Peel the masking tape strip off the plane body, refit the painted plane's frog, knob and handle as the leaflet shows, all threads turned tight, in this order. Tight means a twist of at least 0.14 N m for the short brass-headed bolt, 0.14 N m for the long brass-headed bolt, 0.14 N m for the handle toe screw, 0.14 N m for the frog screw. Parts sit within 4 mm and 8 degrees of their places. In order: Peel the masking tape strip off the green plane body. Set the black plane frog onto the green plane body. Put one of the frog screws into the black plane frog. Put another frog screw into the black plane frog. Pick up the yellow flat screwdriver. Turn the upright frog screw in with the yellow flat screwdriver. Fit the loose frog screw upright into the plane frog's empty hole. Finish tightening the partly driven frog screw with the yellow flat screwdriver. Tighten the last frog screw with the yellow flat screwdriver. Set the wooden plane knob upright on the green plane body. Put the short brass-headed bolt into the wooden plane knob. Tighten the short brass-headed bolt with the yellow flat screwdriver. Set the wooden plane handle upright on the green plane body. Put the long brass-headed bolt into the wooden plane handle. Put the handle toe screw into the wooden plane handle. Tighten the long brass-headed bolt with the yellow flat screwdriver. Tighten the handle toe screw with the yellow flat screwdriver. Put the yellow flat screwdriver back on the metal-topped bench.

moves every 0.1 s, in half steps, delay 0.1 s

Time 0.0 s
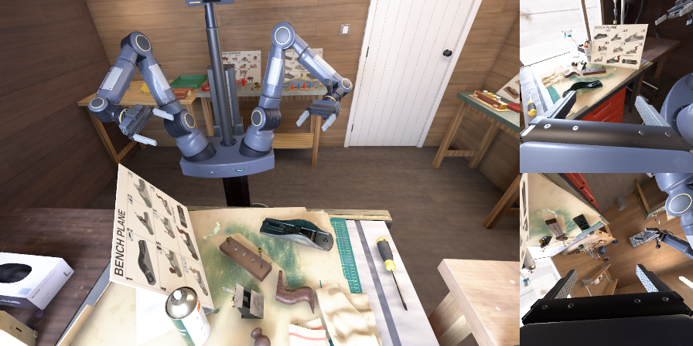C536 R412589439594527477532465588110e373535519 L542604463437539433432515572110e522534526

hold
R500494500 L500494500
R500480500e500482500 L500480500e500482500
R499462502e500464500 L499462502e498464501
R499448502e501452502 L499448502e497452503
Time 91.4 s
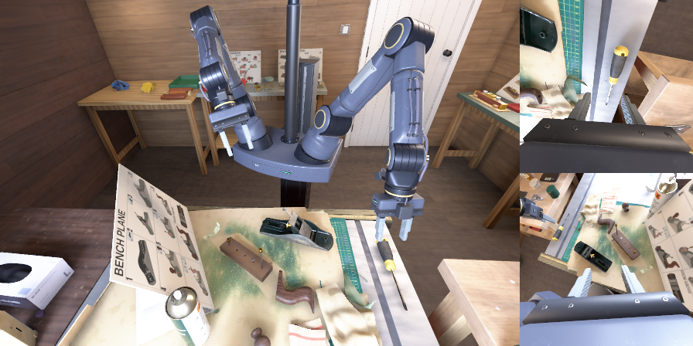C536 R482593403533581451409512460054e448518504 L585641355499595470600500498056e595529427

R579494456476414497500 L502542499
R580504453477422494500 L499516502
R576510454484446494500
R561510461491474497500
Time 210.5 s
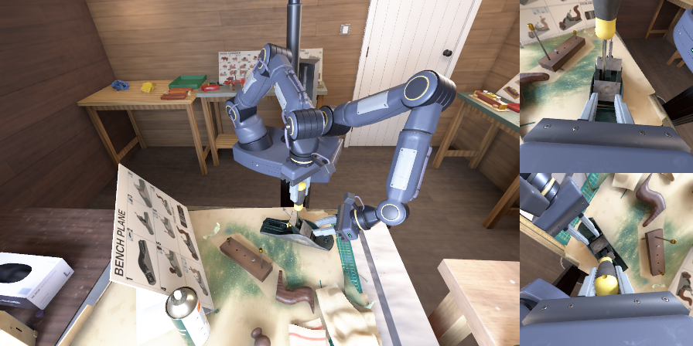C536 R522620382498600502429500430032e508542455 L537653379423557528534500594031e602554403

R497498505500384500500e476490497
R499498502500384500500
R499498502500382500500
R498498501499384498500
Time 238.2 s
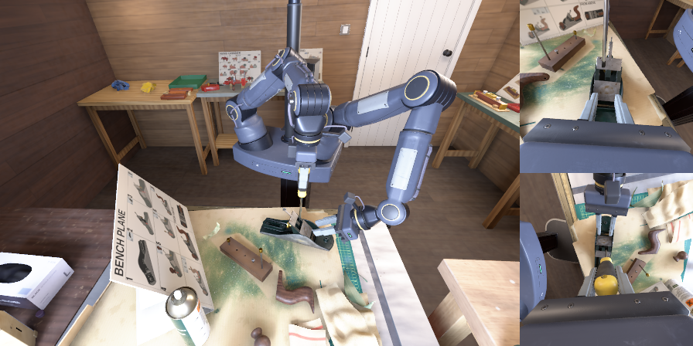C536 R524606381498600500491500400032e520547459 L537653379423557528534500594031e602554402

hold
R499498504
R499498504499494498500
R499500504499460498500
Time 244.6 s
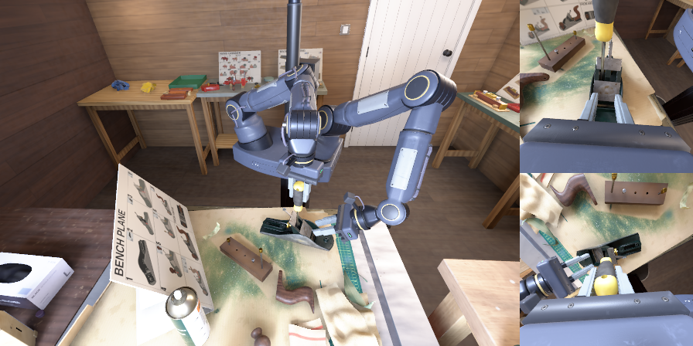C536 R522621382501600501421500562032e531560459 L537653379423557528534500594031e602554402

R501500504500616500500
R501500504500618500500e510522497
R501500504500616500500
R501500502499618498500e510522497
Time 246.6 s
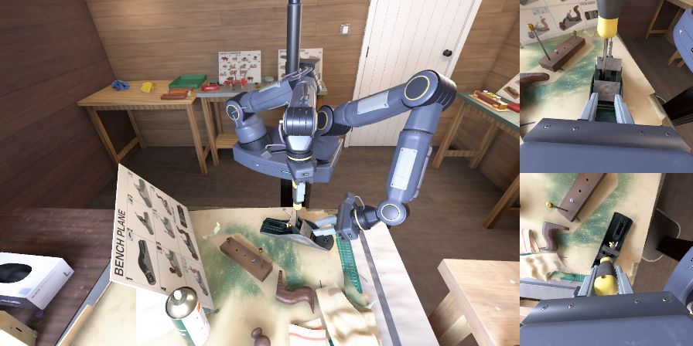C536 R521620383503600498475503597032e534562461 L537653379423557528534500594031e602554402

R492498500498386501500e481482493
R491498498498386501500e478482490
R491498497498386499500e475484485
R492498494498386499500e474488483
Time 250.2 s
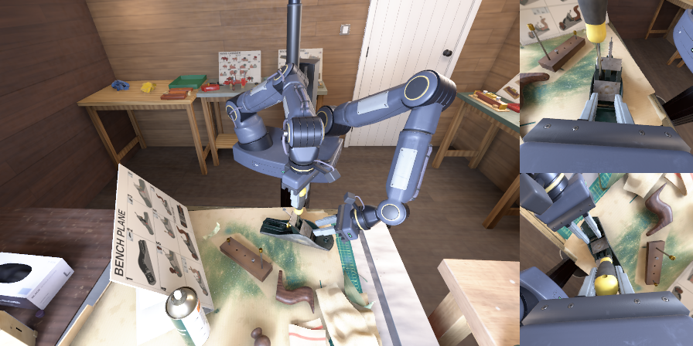C536 R522621378501600509432507427032e520557451 L537653379423557528534500594031e602554403

hold
hold
R497494505500494500500
R497486505500488500500
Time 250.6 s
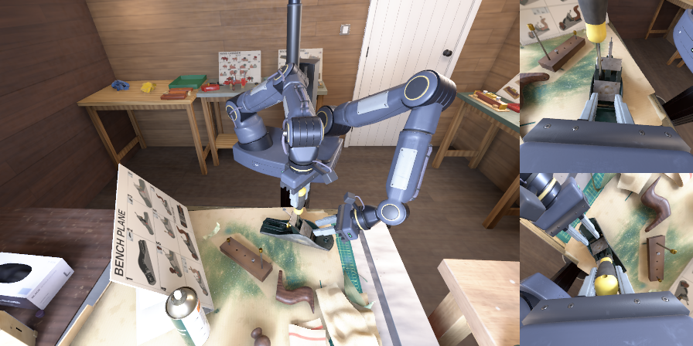C536 R522621378501600509427507432032e521557451 L537653379423557528534500594031e602554402

R499468511496494501500
R501452516492502502500
R507442523488508503500e518470539
R512438532488508503500e524470545
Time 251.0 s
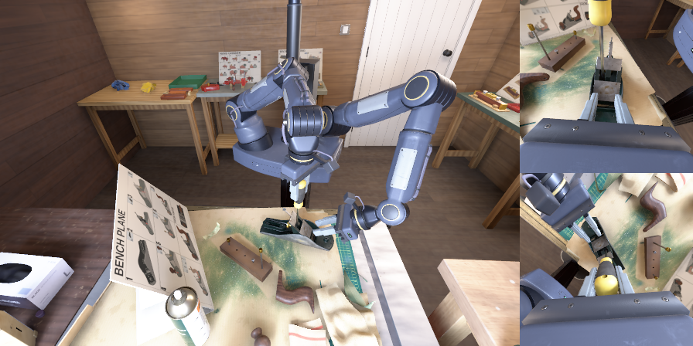C536 R522614380500600505429504430032e521553454 L537653379423557528534500594031e602554403

R522438554
R523440577 L501492502
R490450593 L508460500499504498500
R454464593 L514432498499506498500
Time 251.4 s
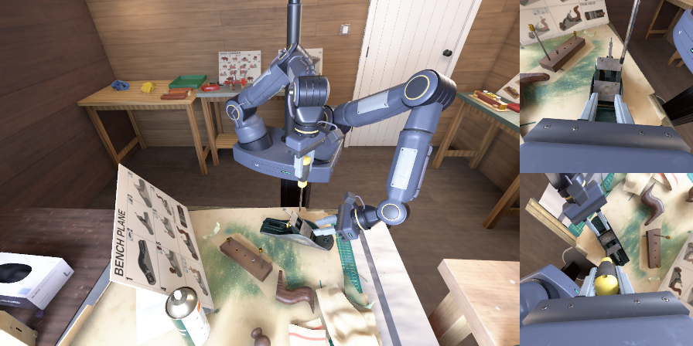C536 R525602391499600501427500432032e526545467 L537652379423557528534500594031e602554403

R456480561e482454551 L510444499498506499500
R480492525e465462517
R496500501501500502500e451466498
Re444466496
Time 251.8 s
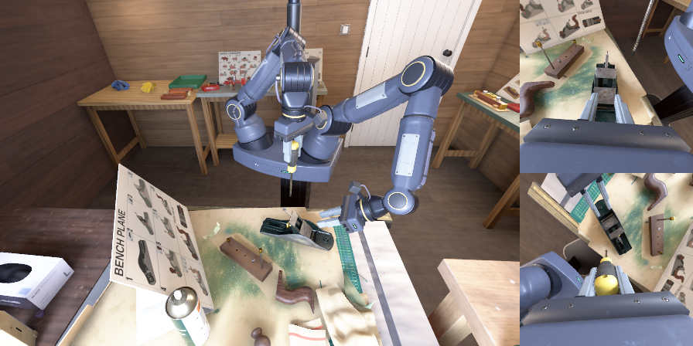C536 R518599401499600501427500432032e522535479 L539643379425558530537500593031e600547407

Re446470495
Re446472493
Re447476491
Re447480489
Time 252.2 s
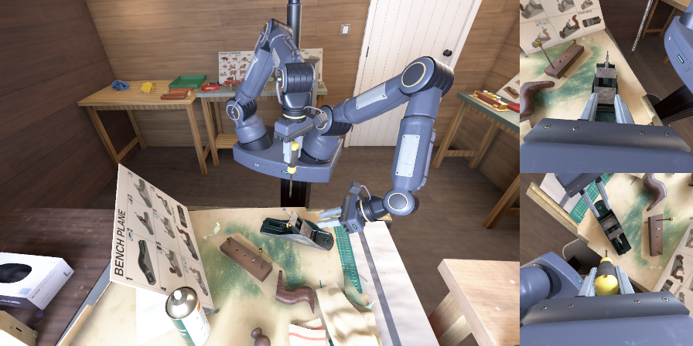C536 R518599401498600501427499432032e511528478 L539643379424558530537500593031e600547407

Re448484486
R499496504e446486487 L499498502500500500525
R474492524496500499500e436474511 L509480503496520493500
R435488555492500500500e427458555 L526456505489552484500
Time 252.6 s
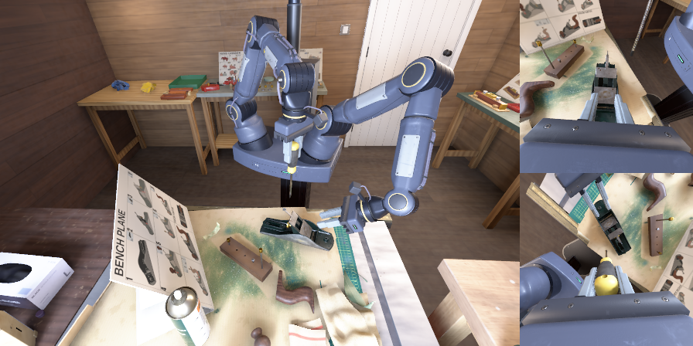C536 R518599401498600501427499432032e500525475 L539643379425558531538500593031e600547407

R404484578488498501500 L540446503483576478500
R398482585486498502500 L552454499481582477500
R398482585485498505500 L562466492477584480500
R400484584485498505500 L567476488474584483500
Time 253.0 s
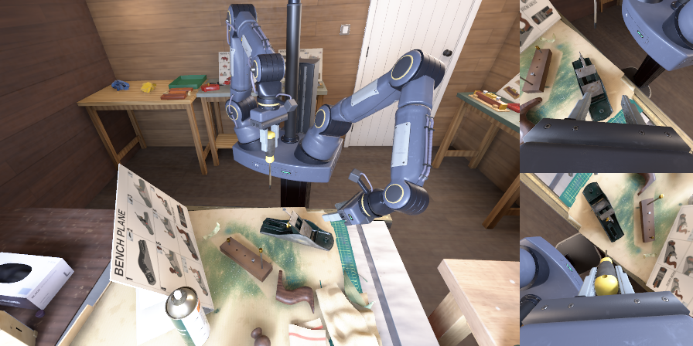C536 R499596416498600491427493432032e483516491 L548634379457572554578501562056e593543406

R398484585485498505500 L569484486471586488500
R398482585486498502500 L566488483471586492500
R401482581487500504500 L561492482470584496500
R403484581488500503500 L561494480469584501500
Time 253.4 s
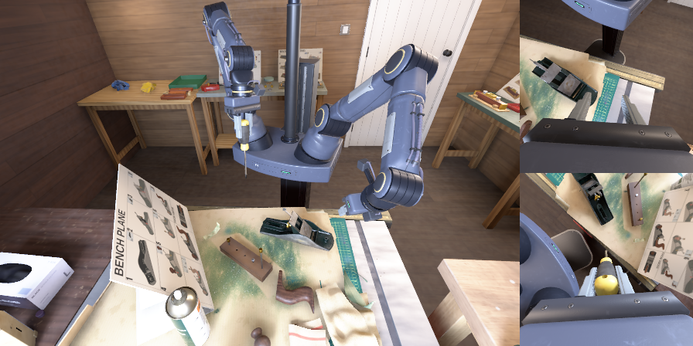C536 R478593432496598480429484432032e459515512 L562631375496586552600501506056e589540407

R417486571492500502500 L556496479470582505500
R428488561496500501500e402562562 L558496477470584511500e523472543
R453492539 L554496478473584514500e529474550
R480496518 L553496476476582518500
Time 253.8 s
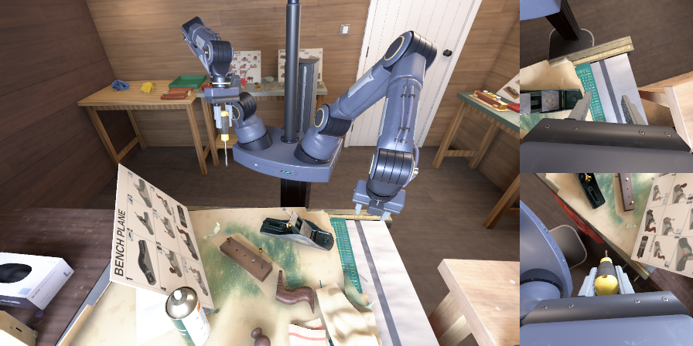C536 R462591445496597474429479433032e433527530 L574630371515595528586501450056e591535414

R495496506 L551496476479582521500
L550494479482582524500
L551492481485584527500
R501498502498500501500 L551492481490584528500
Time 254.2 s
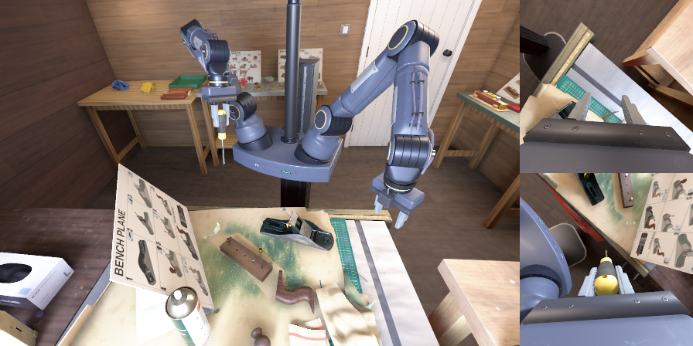C536 R460591446495597475429479433032e430529531 L584629366510599506544501410056e596530425

L553492482494584529500
L557492481498584530500
L567490480502574527500
L579488479504558522500
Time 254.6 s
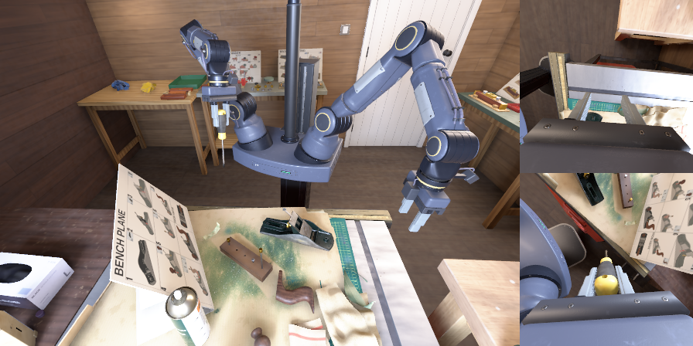C536 R460591446495597474429479433032e430529531 L595628362491600502486501401056e602531430

L585488477502538514500e546542480
L579490479502518506500
L557494487
L524496495
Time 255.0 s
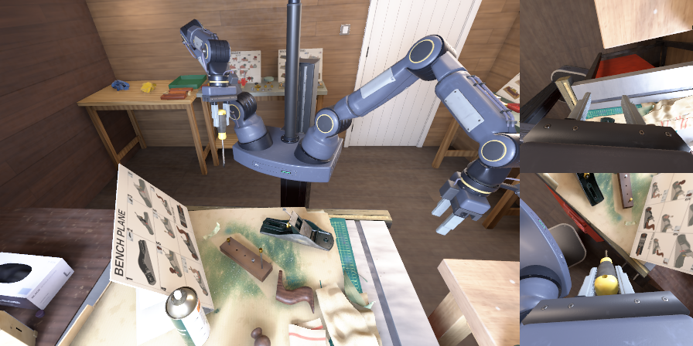C536 R461590445495597474429479433032e430529531 L612626357483598507464501407056e611539426

hold
hold
hold
B500500496
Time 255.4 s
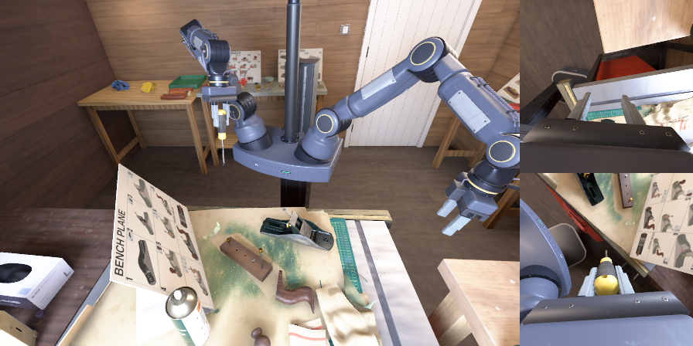C536 R460591445495597475429479433032e430529531 L614626357484598507464501407056e612540425

B501499487
B503498474
B504496461
R497500503 B505495449
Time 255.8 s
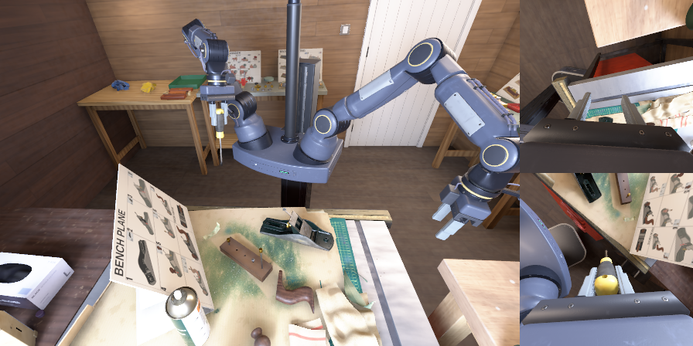C536 R457590448494597475426478436032e431529534 L606626352484598508459501409056e609540422

B506494440
B507494431
B507493425
B507493422
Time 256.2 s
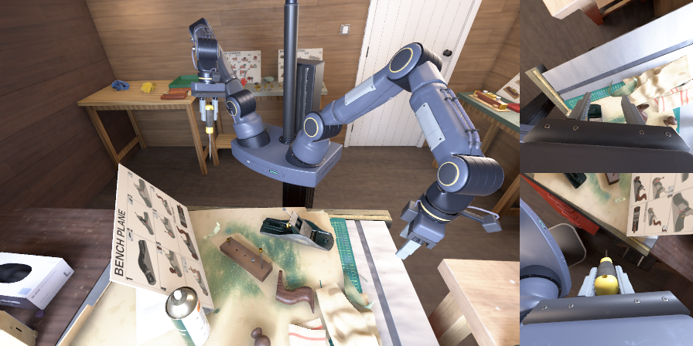C536 R446591460489597476416479451032e435529549 L574626339486598511444501417056e591540408

B507493420
L501498504 B507493420
B507493423
B507493430
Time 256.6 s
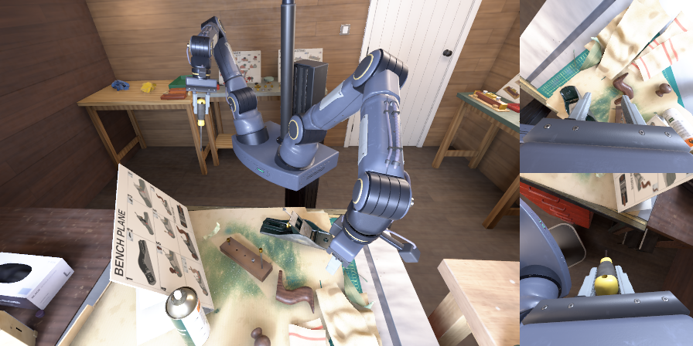C536 R435591478484597479407479471032e445529567 L533626331489598514426501432056e565540394

B506494439
B505496449
B504497460
B503498472
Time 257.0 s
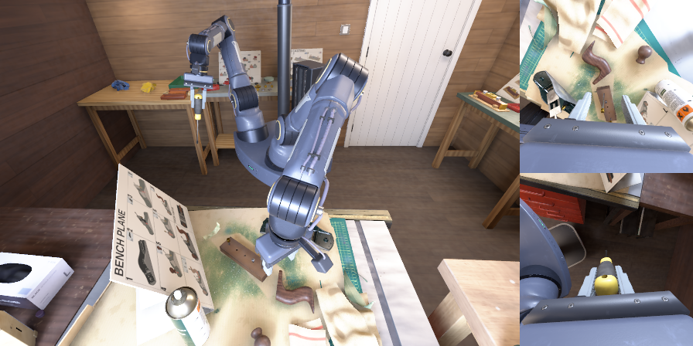C536 R430591492481597482403479486032e455529579 L504626331491598515417501444056e542540388

B501498485
hold
hold
hold
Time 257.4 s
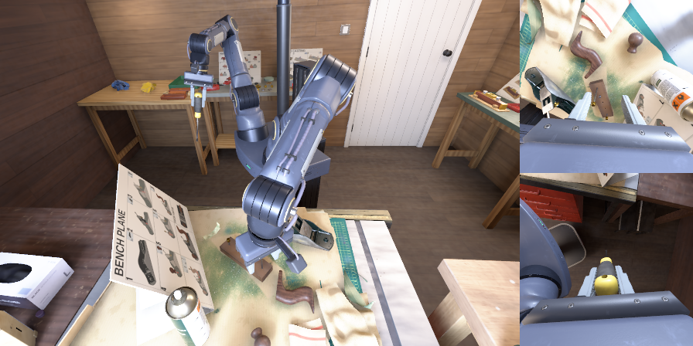C536 R429591496480597483403479491032e458529583 L495626332492598515414501449056e536540387

hold
hold
hold
L499510467500502500500
L496522430500504500500
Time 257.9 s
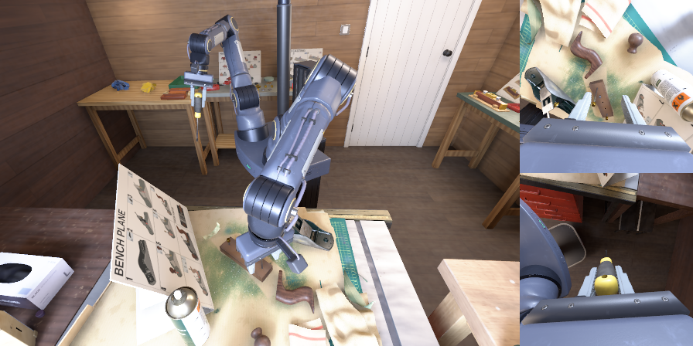C536 R429591496480597483403479491032e458529582 L495626332492598516414501449056e536540387

L492538404500506500500
L491546400498508501500
L493562414
L497574434498504501500
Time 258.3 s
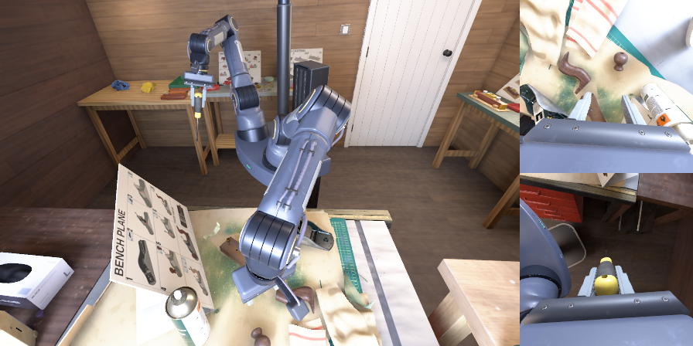C536 R429591496480597483403479491032e458529582 L494633314492598516412501452056e530555374

L498576452
L498562471
L500536487
hold
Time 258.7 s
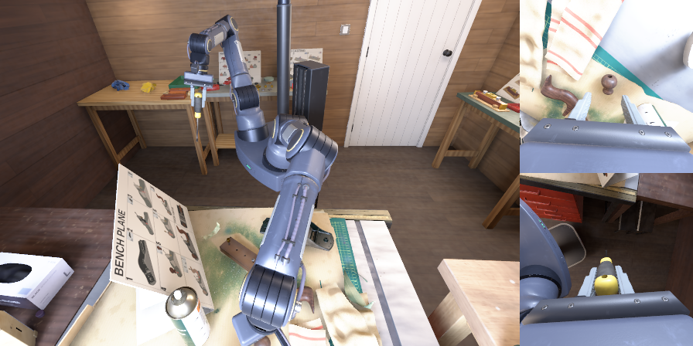C536 R429591496480597483403479491032e458529582 L493647303492598516411501454056e524572366

L501498502
hold
hold
hold
L501522502
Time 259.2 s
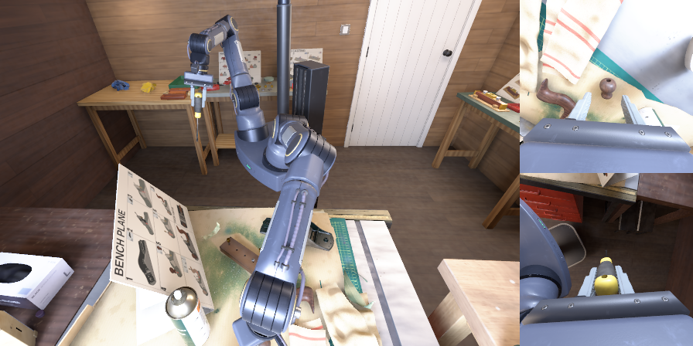C536 R429591496480597483403479491032e458529582 L493649303492599515411500454056e524574366

L499546502
L499558502
L501550502
L502540501
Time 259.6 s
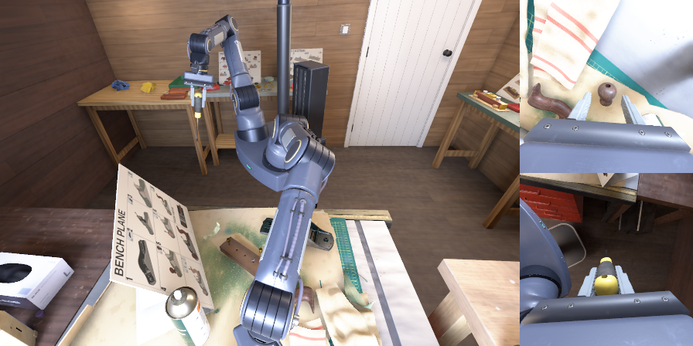C536 R429591496480597483403479491032e458529582 L493657303492598516411500454056e523578364

L501530502
L501516502
hold
hold
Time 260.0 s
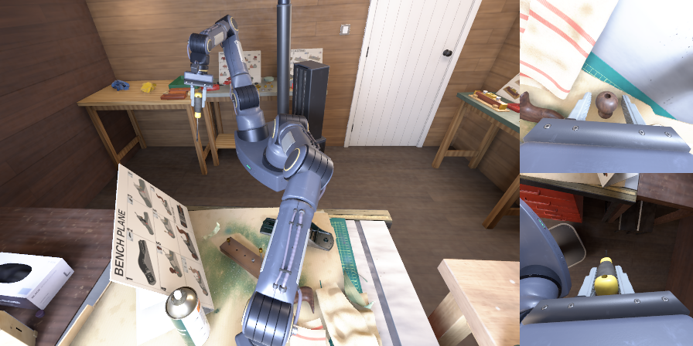C536 R429591496480597483403479491032e458529582 L493664303492598516411500454056e523582364

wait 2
L501496502500500500496
hold
L501498502500500500496
hold
L501498502500500500496
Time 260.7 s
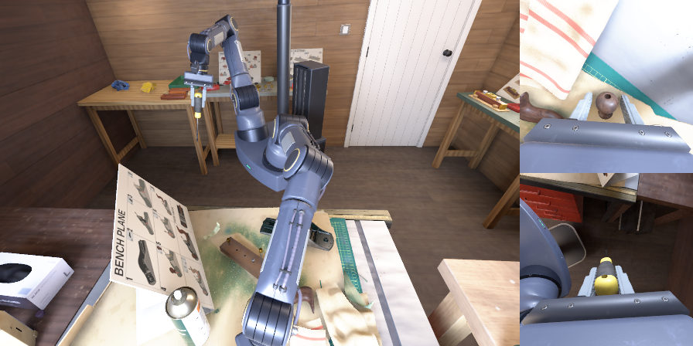C536 R429591496480597483403479491032e458529582 L493664303492598516411500454052e523582364

hold
L501496502498500501496
hold
hold
L501498504500500500496
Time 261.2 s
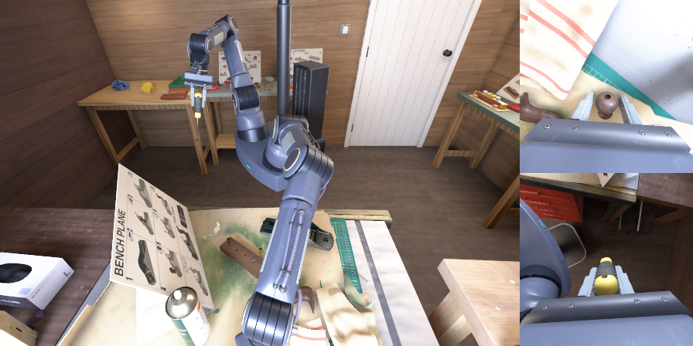C536 R429591496480597483403479491032e458529582 L493664302492599515411500454048e523581364

hold
L501498502500500500496
hold
L501498502500500500496
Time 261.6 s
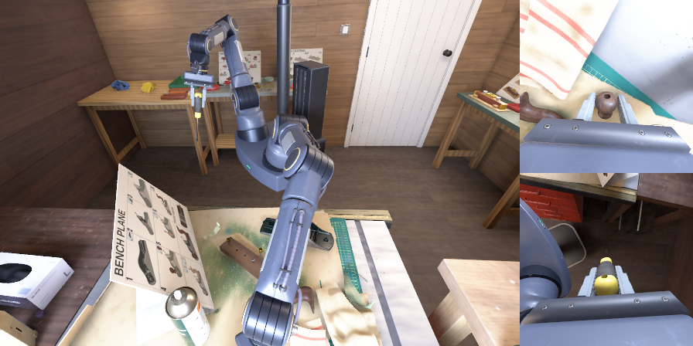C536 R429591496480597483403479491032e458529582 L493664302492599515411500454040e523581364

hold
hold
L501498504500500500496
L501498504500500500496
L501498502500500500505
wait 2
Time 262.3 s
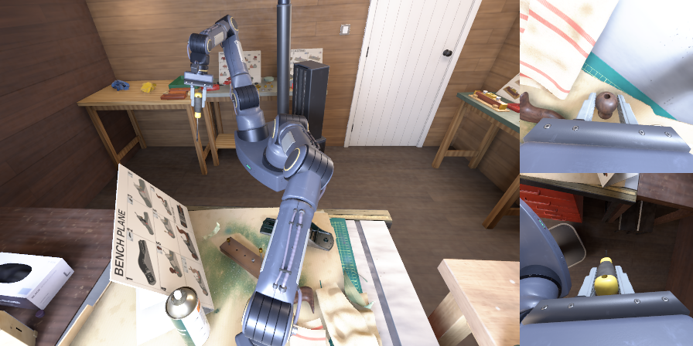C536 R429591496480597483403479491032e458529582 L493664303492599515411500454038e523582364

L501478504
L501456504
L502432501
L501420502
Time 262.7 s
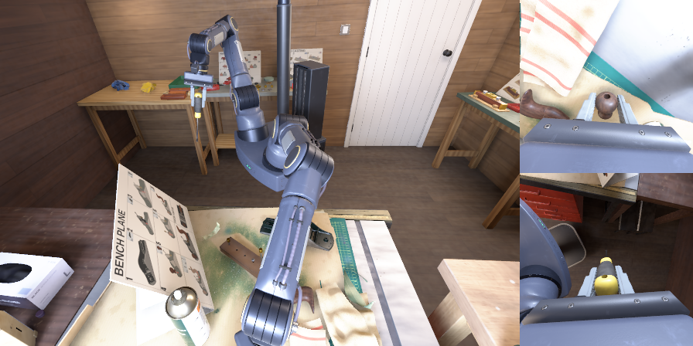C536 R429591496480597483403479491032e458529582 L493660303492599515411500454038e523579364

L501396502
L501384504
L501374504
L501374504
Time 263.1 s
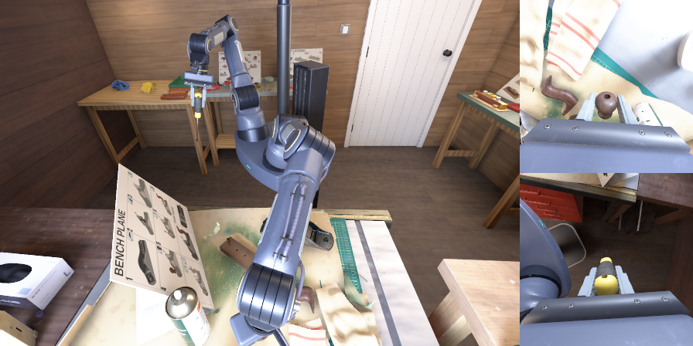C536 R429591496480597483403479491032e458529582 L493641302492599515411500454038e523570367

L501376502
L502384501
L501406504
L501426504
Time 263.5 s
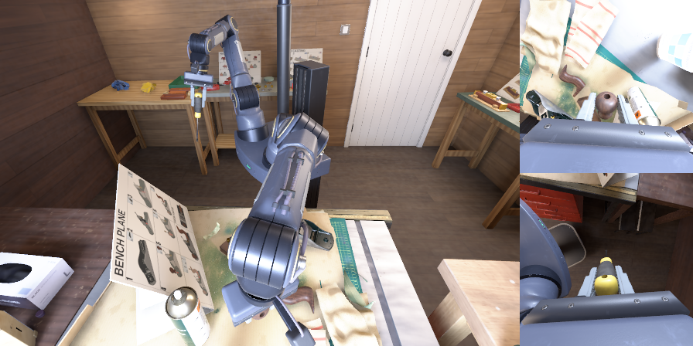C536 R429591496480597483403479491032e458529582 L493616302492599515411500454038e518565369

L501456504
hold
hold
hold
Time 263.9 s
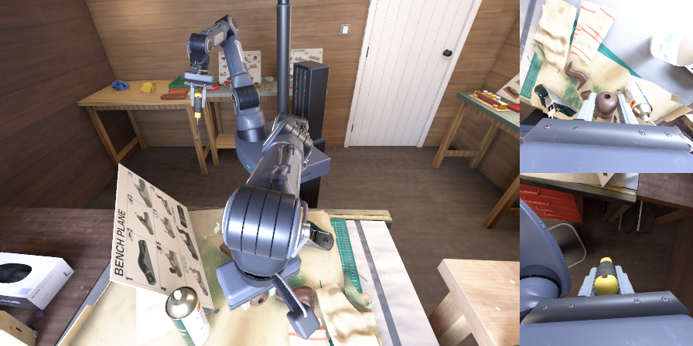C536 R429591496480597483403479491032e458529582 L493606302492599515411500454038e511569368

L497500509498498501500
L490500522498494501500
L487498533498492499500
L485500534498492499500e540450524
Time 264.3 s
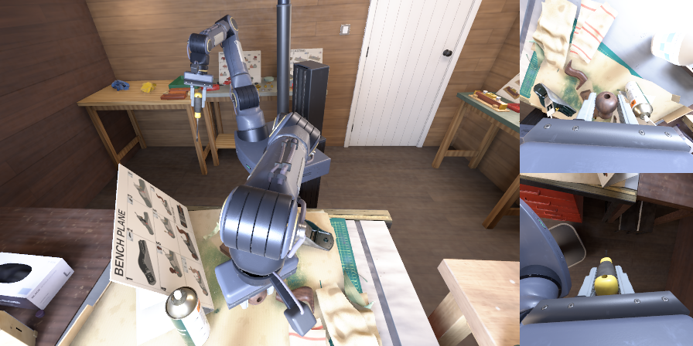C536 R429591496480597483403479491032e458529582 L492606304492599515412500452038e516562370

L485502534496488499500
L480504544493468496500
L471506559487448491500
L468506568485434486500
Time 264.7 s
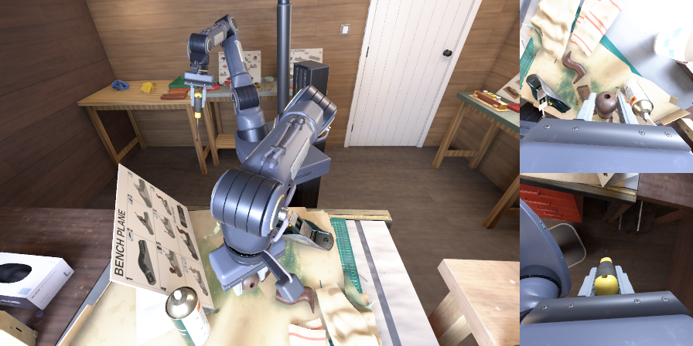C536 R429591496480597483403479491032e458529582 L488607311493599511419500442038e524550377

L467508572485426484500
L469508572487418479500
L473508571491416476500
L473506571495414475500
